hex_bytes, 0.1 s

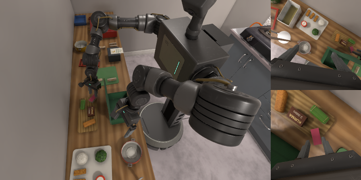R -275 862 569, -12 97 -21, -86 0 50, 40. L -43 612 244, -33 93 -18, -48 0 88, 110. Base. Camera 931, 3 82 58, 100 -4 0

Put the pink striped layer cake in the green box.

7E27FF877800800800A38800800800800800800000800800800
